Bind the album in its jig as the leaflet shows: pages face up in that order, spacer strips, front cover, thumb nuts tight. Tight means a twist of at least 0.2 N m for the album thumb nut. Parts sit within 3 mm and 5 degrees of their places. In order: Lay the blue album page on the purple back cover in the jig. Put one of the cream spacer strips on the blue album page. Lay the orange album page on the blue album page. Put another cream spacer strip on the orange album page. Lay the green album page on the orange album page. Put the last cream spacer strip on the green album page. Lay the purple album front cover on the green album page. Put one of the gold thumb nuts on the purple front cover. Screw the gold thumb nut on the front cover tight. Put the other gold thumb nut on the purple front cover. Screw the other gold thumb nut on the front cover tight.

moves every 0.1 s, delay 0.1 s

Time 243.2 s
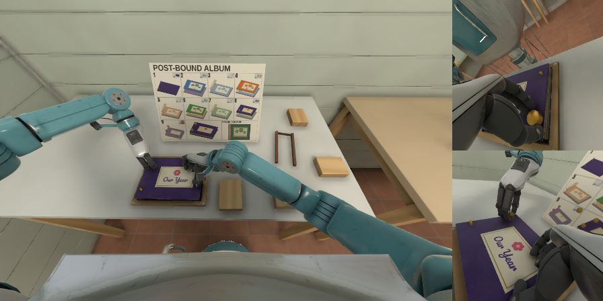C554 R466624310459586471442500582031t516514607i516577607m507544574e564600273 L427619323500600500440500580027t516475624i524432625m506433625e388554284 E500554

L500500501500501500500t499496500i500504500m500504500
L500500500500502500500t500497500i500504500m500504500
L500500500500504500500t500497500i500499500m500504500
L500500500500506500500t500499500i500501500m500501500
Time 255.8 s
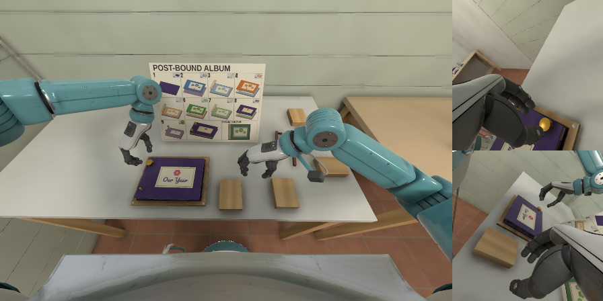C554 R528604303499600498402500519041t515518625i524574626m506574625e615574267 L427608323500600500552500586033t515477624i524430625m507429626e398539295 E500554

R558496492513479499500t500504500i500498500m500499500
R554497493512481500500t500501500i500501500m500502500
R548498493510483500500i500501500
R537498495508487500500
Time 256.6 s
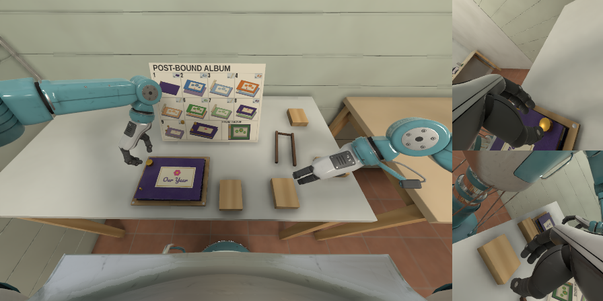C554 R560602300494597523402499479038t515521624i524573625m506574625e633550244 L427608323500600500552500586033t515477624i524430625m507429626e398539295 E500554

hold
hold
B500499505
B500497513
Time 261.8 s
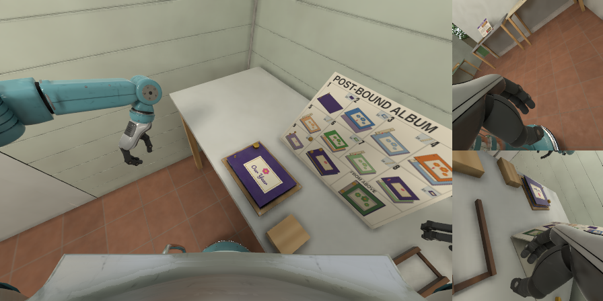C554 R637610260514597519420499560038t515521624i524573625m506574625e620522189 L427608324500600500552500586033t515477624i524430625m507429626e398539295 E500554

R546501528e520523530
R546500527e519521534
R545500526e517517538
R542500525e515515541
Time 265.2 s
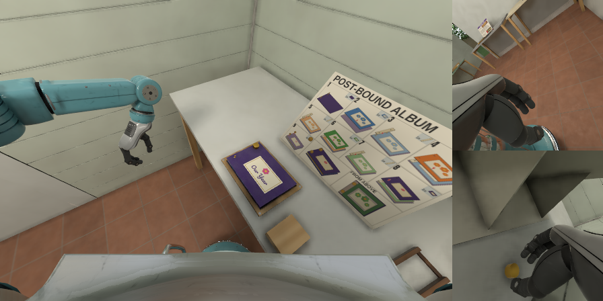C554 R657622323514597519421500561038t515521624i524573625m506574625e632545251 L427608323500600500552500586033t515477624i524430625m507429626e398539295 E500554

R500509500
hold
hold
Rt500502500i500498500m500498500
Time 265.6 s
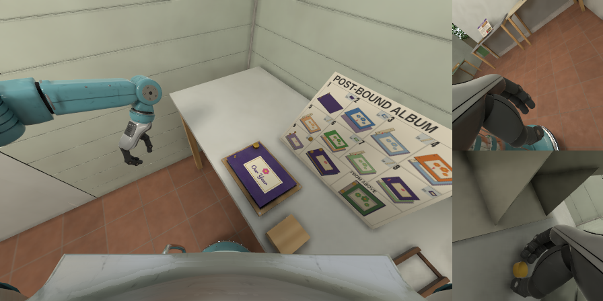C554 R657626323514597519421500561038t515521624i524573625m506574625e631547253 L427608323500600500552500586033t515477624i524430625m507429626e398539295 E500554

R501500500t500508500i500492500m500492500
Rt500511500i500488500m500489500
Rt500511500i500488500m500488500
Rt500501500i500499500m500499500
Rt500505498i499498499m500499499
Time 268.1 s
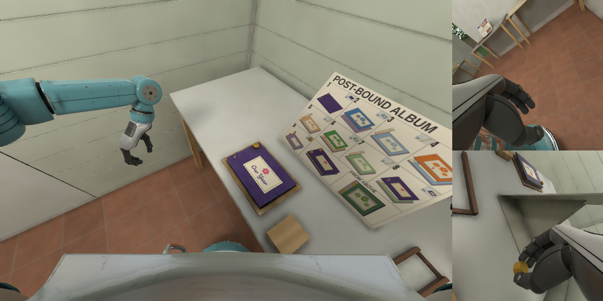C554 R662610272515597520421500561018t515531624i524563625m506564625e631533206 L427608324500600500552500586033t515477624i524430625m507429626e398539295 E500554

R453499474
R453499473
R453500475500498501500
R452500489500494501500e486486485
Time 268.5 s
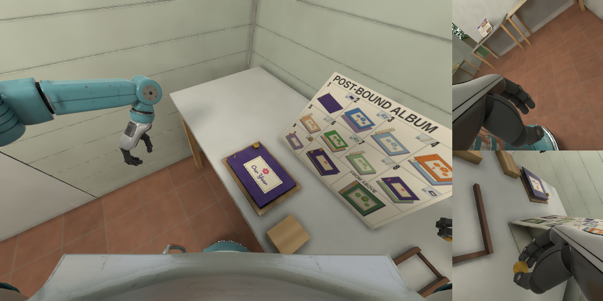C554 R640610259515597519421500561018t515531624i524563625m506564625e619525186 L427608324500600500552500586033t515477624i524430625m507429626e398539295 E500554

R451500504500489501500
R452500517500485501500
R454500525500482500500
R456500528500481500500
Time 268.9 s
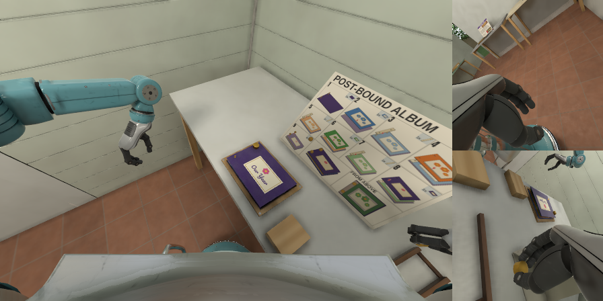C554 R621610260512597521413500549018t515531624i524563625m506564625e619522187 L427608323500600500552500586033t515477624i524430625m507429626e398539295 E500554

R456500528500481501500
R455500528500482501500
R455500528500482500500e520504544
R455500529500481500500
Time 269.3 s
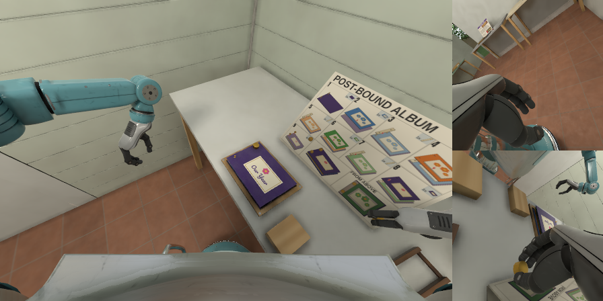C554 R600610274505597524402500521017t515531624i524563625m506564625e629523205 L427608323500600500552500586033t515477624i524430625m507429626e398539295 E500554

R455500528500481501500
R455500528500482501500
R455500528500482500500
R455500529501482500500
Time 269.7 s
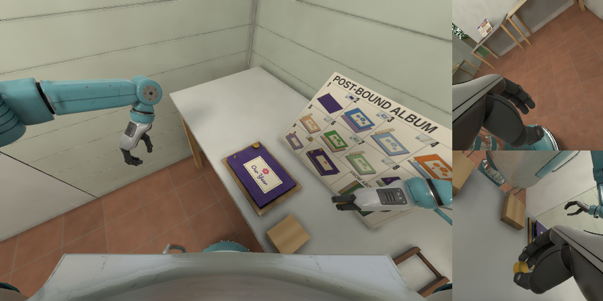C554 R580611286498597524400500493017t515531624i524563625m506564625e635533226 L427608324500600500552500586033t515477624i524430625m507429626e398539295 E500554

R455500529501482500500
R455500529500482500500
R455500529500482500500
R455500529501482500500
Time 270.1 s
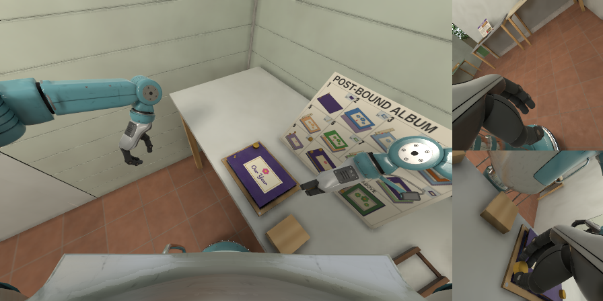C554 R563611296493597523405500470017t515531624i524563625m506564625e633543245 L427608324500600500552500586033t515477624i524430625m507429626e398539295 E500554

R455500528501481500500
R455500528500481500500e468517557
R455500529500482500500
R455499529500482500500
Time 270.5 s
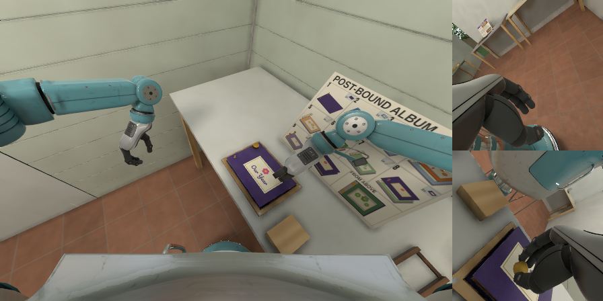C554 R542611310486597520418500442017t515531624i524563625m506564625e618555276 L427608324500600500552500586033t515477624i524430625m507429626e398539295 E500554

R455500528500482500500
R455500528501482501500
R456500528501482501500
R459501526501484500500
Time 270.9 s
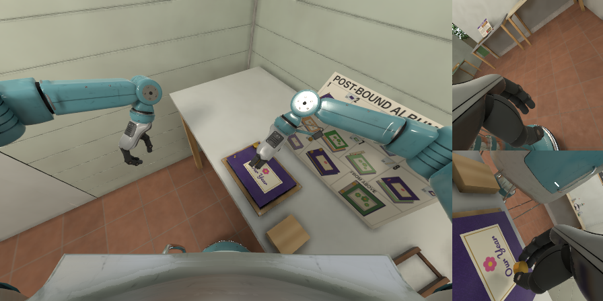C554 R525611320482597515434499425017t515531624i524563625m506564625e602559290 L427608323500600500552500586033t515477624i524430625m507429626e398539295 E500554

R464504523501486499500e447497525
R474508516501490500500
R484511510501494500500
R494509504
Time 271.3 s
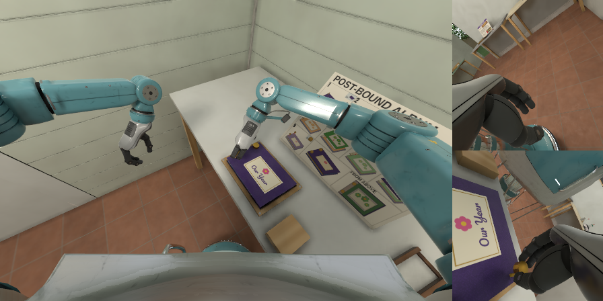C554 R510613330479597512451500413017t515531624i524563625m506564625e580559301 L427608324500600500552500586033t515477624i524430625m507429626e398539295 E500554

hold
R500500500
R500500500500500500500
hold
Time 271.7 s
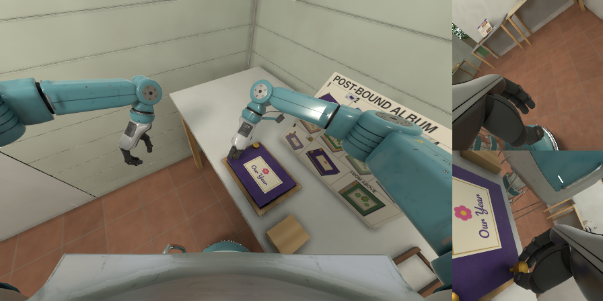C554 R508615331479597512453500412017t515531624i524563625m506564625e577560301 L427608324500600500552500586033t515477624i524430625m507429626e398539295 E500554

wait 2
R501502500
R501504500
R501504500
R501503500
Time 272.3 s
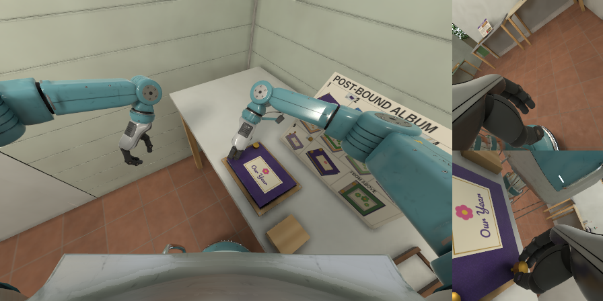C554 R508616331479597512453500412017t515531624i524563625m506564625e577560301 L427608324500600500552500586033t515477624i524430625m507429626e398539295 E500554

R500502500
R500502500
hold
R500501500
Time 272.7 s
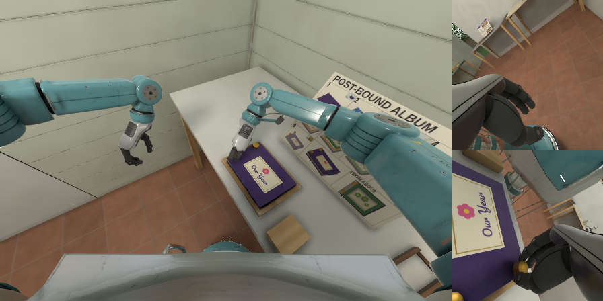C554 R508617331479597511453500412017t515531624i524563625m506564625e577561301 L427608324500600500552500586033t515477624i524430625m507429626e398539295 E500554

R500502500
R500502500
R500502500
R500502500
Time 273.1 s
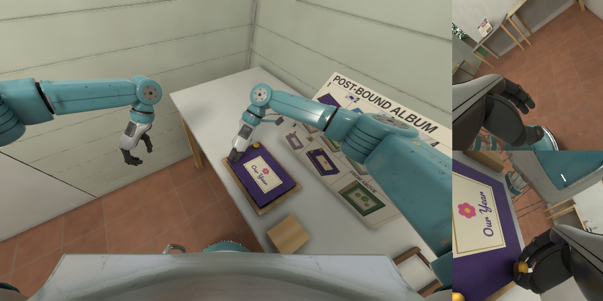C554 R508618331479597511453500412017t515531624i524563625m506564625e577561301 L427608324500600500552500586033t515477624i524430625m507429626e398539295 E500554

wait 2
Rt502512496i499494498m500495498
Rt501505499i500498499m500498499
Rt500499500i500501500m500501500
Ri500501500m500501500
Rt500498500i500502500m500502500
Rt500498500i500502500m500502500
Rt500496500i500505500m500504500
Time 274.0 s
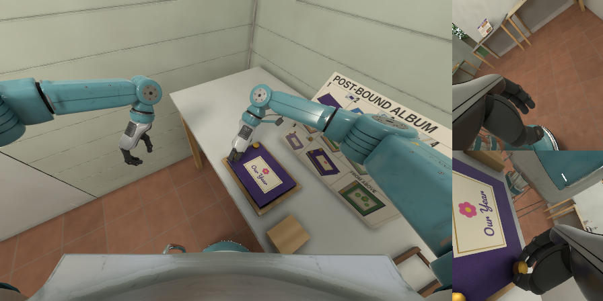C554 R508618331479597512453500412022t515528624i524565625m506566625e576561301 L427608324500600500552500586033t515477624i524430625m507429626e398539295 E500554

Rt500496500m500504500
Rt500496500
hold
hold
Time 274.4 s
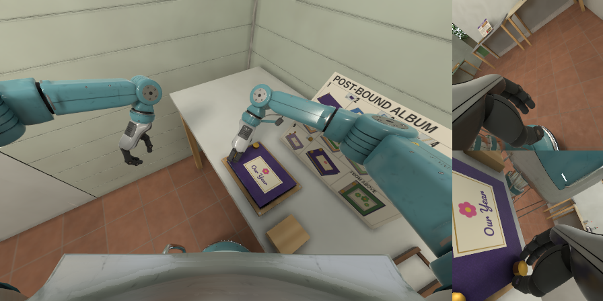C554 R508618331479597512453500412031t515524624i524570625m506570625e576561301 L427608324500600500552500586033t515477624i524430625m507429626e398539295 E500554

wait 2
R500499500499500498500
R499499501497500495500
R498500501496500493500
R497501501496500492500
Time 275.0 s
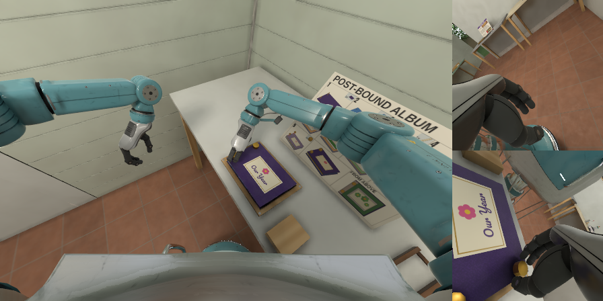C554 R508618331483598509453500412032t515523624i524570625m506570625e575561302 L427608324500600500552500586033t515477624i524430625m507429626e398539295 E500554

R498501500496500491500
R498500500495500491500
R498500501496500492500
R498500501497500494500
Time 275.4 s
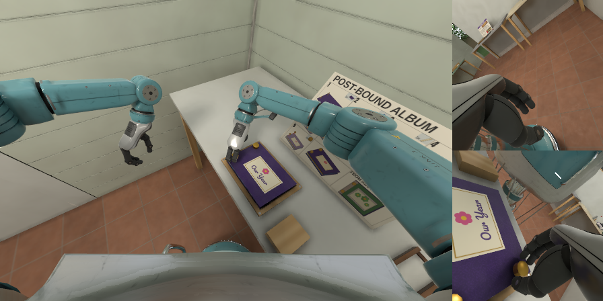C554 R508618331495600502453500412032t515523624i524570625m506570625e566559303 L427608324500600500552500586033t515477624i524430625m507429626e398539295 E500554

R500500500498500496500
R500500500
hold
hold
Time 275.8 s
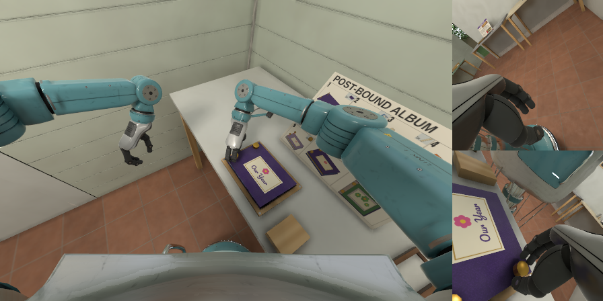C554 R508618331500600500453500412032t515523624i524570625m506570625e562558304 L427608324500600500552500586033t515477624i524430625m507429626e398539295 E500554

R500500500500502500500t500501500i500499500m500499500
R500501500500505500500t500505500i500495500m500495500
R500501500500511500500
R500500500500518500500i500495500m500495500e522501498
R500500500500532500500t500503500i500495500m500495500
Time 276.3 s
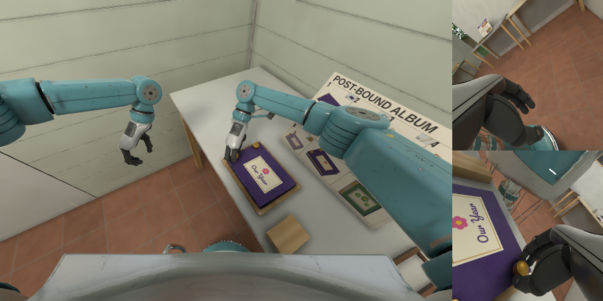C554 R508618331500600500443500418023t515528624i524566625m506566625e567559303 L427608324500600500552500586033t515477624i524430625m507429626e398539295 E500554

R501500500500546500500t500503500i500495500m500495500
R501500500500552501500t500499500i499500500m500495500e552502485
R500500500500553501500t501503499i499498499m500499499
R500500500500549501500t501510497i499495498m500496497
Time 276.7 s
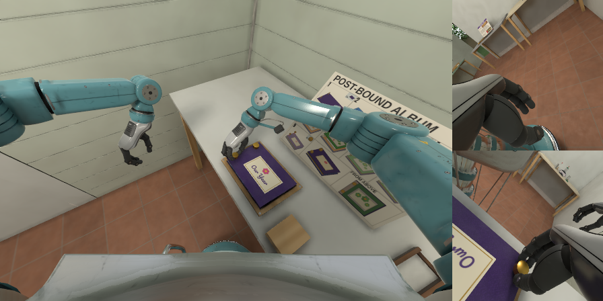C554 R508618331501600500408501460020t515528624i525563626m507562626e582560300 L427608323500600500552500586033t515477624i524430625m507429626e398539295 E500554

R500500500500544501500t502517495i499491497m499493496
R500499500501541501500t502518495m499492497e519498491
R500499500501540501500
R499499500500541501500
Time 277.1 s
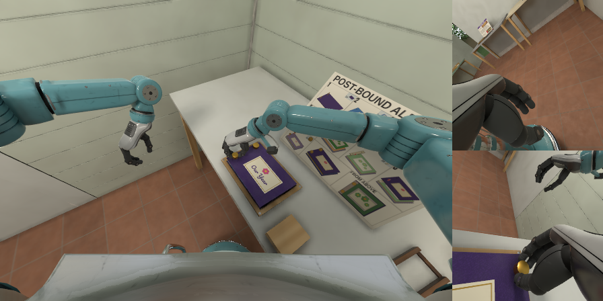C554 R508619331501600500403501525017t514530624i524562625m506561624e594558295 L427608323500600500552500586033t515477624i524430625m507429626e398539295 E500554

R499499500499544500500t503516495i498491498
R499499500500548500500
R499499501501551500500
R499499501501553500500
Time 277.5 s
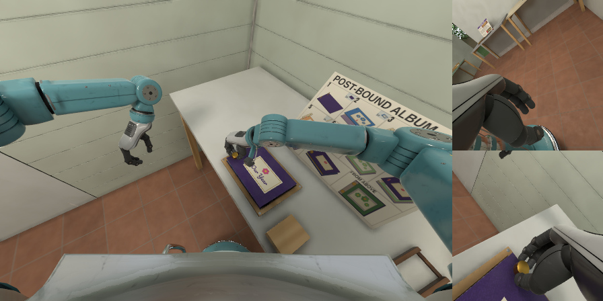C554 R508619331501600499437501577017t514530624i524562625m506561625e594564293 L427608323500600500552500586033t515477624i524430625m507429626e398539295 E500554

R499499501500554500500e459522506
R499499501500552500500
R499499501501535499500
R499499501501515499500
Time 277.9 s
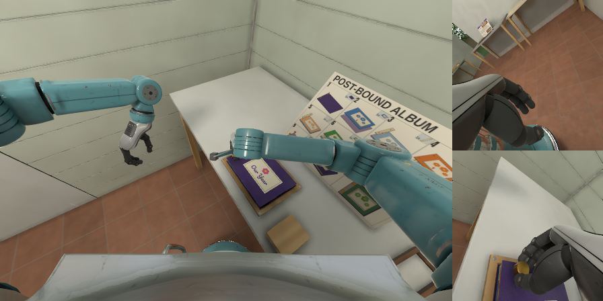C554 R508619331499600500508500600017t513529624i524561625m506561625e579574294 L427608324500600500552500586033t515477624i524430625m507429626e398539295 E500554

Rt505518495i498493497
hold
Rt504514496i499494498m500495498
R499499500499497499500t501506499i500497500m500498500
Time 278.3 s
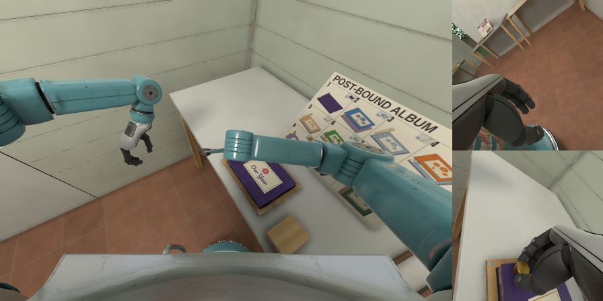C554 R508619331499600501521499598017t513529624i524562625m506561625e575575294 L427608324500600500552500586033t515477624i524430625m507429626e398539295 E500554

R499499499499492500500t499500500i501500500m500501500
R499500499500476500500t500499500i500501500m500501500e521490500
R499500499500459499500t500498500i500502500m500502500
R500500499499451499500t500498499i500503500m500502499
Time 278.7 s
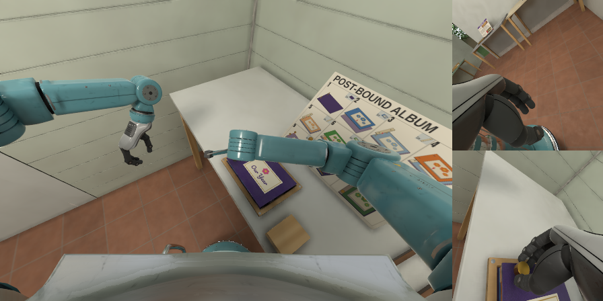C554 R507618331500600501497499600020t513528624i524563625m506563625e583572294 L427608323500600500552500586033t515477624i524430625m507429626e398539295 E500554

R500500499499449500500t500496499i500504500m500503499e535477495
R500500499499449500500t500497500m500503499
R501500499499450500500t500499500m500502500
R501501500499453501500i500502500m500502500e509471506
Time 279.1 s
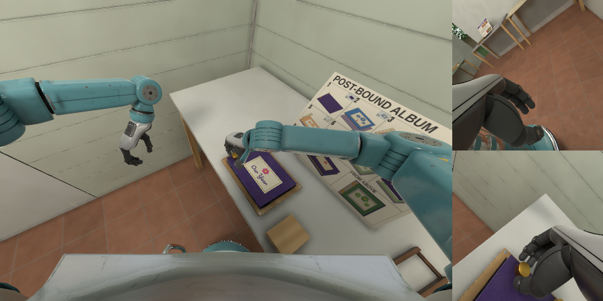C554 R507619330501600500437500578027t513524623i524566625m505566624e593565293 L427608324500600500552500586033t515477624i524430625m507429626e398539295 E500554

R501500501499458501500t501501501
R501499502500460500500m501502501
R500500501500460500500t502500501
R500500501500459501500t501500500i499501500
